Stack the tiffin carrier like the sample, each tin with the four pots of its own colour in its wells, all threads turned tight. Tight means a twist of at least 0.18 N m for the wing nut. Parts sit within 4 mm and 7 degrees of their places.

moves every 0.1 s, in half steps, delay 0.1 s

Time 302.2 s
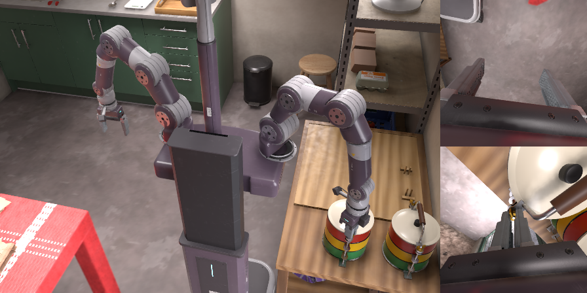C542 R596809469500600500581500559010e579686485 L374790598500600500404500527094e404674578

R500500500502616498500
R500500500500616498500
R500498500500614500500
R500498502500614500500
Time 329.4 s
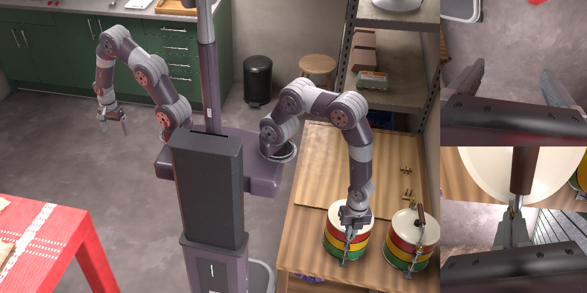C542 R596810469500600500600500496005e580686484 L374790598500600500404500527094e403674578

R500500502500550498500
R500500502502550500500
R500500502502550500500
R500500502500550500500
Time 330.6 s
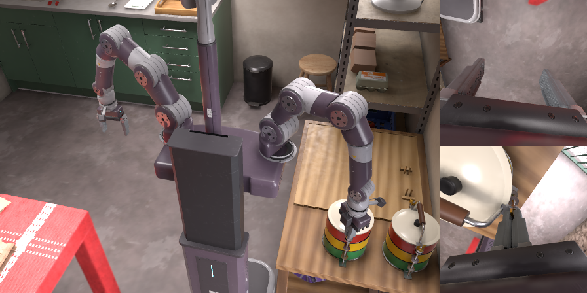C542 R596810469500600500540500408005e580686484 L374790598500600500404500527094e403674578

R502500500500548498500
R500500500500548500500
R500500500500536500500
R502500500500524500500
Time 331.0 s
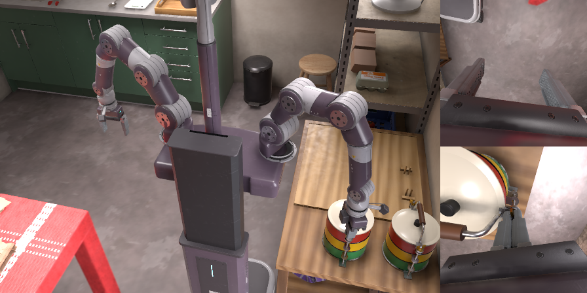C542 R596810469500600501504501400005e580686484 L374790598500600500404500527094e403674578

R502500500498518500500
R502500500498518500500
R502500500500518500500
R502500500500516500500
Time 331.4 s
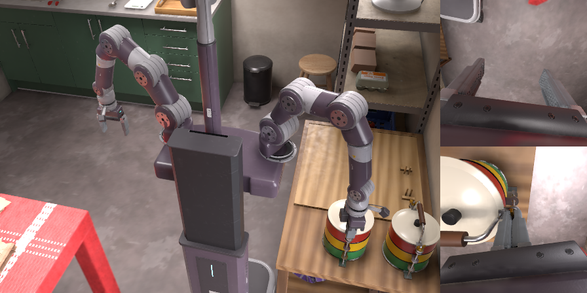C542 R596810469500600500491500400005e580686484 L374790598500600500404500527094e403674578

R502500500500516500500
R502500500500518500500
R502500500500518500500
R502500500500518500500
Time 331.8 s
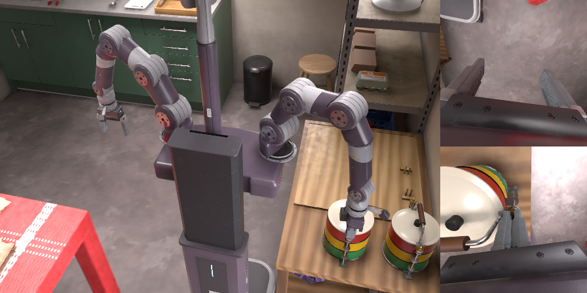C542 R596810469500600500481500402005e580686484 L374790598500600500404500527094e403674578

R502500500500518500500
R500500500500516500500
R500500500498510500500
hold
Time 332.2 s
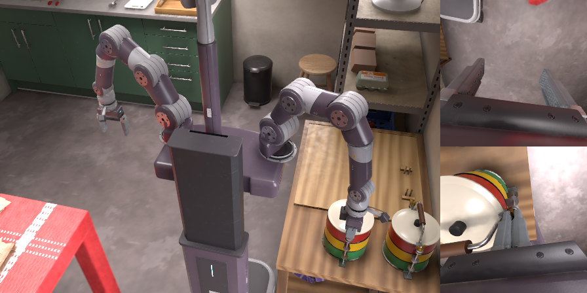C542 R596810469500600500470500405005e580686484 L374790598500600500404500527094e403674578

R502500500500502500500
hold
hold
R500500500500496500510
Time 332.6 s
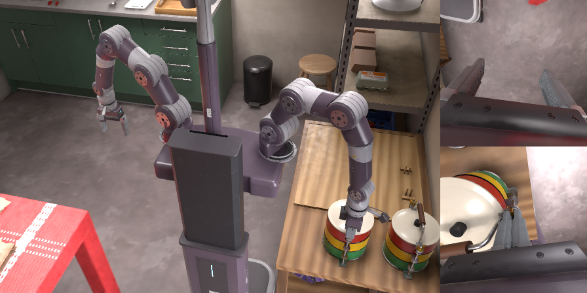C542 R596810469500600500469500405005e580686484 L374790598500600500404500527094e403674578

R500500500500492500509
R502500500500492500500
R500498502500494500500
R500490502
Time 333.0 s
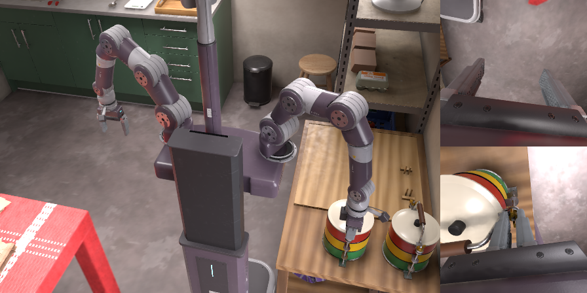C542 R596810469500600500474500404014e580686484 L374790598500600500404500527094e403674578

R500484502500492500500
R500486502500460500500
R500492502498424500500
R502496500498400500500
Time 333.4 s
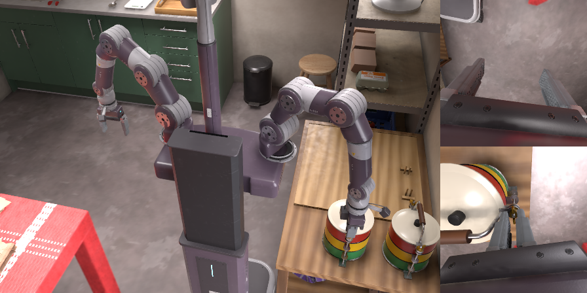C542 R596807469500600500503500400014e579684485 L374790598500600500404500527094e403674578

R502498500500390502496
R500500500500388502500
R500500500500388500500
R500500502500388500500
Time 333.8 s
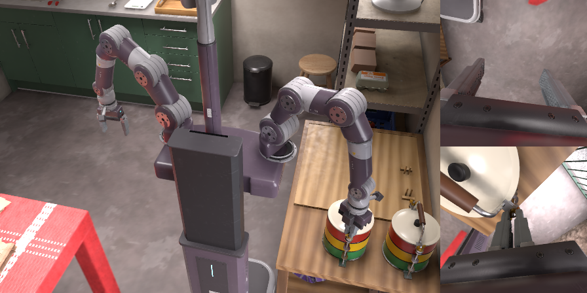C542 R596807469500600500575500434010e579684485 L374790598500600500404500527094e403674578

R502498502500386500500
R502498500498386500500
R502500500498388500500
R500500502500388502500
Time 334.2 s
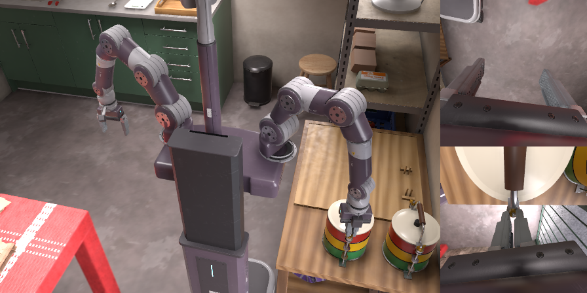C542 R596807469501600500599499514010e579684485 L374790598500600500404500527094e403674578

R500500502500388502500
R500500500500388500500
R500500500498390500500
R500506500498390500500
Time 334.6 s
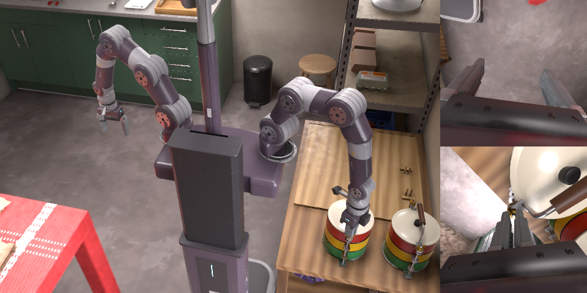C542 R596807469500600500556500583010e579684485 L374790598500600500404500527094e403674578

R500510502500394502500
R500508502500434502500
R502506502
hold
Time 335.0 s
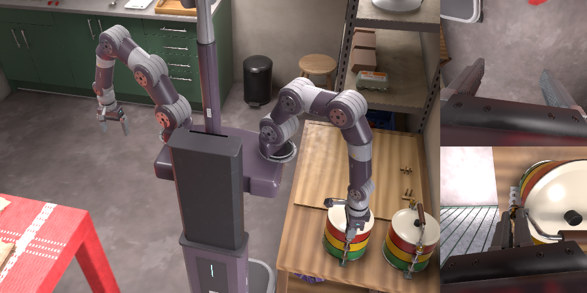C542 R596809469500600500509500600010e580686484 L374790598500600500404500527094e403674578

R500500502500500500500
hold
hold
R502502500500522500500
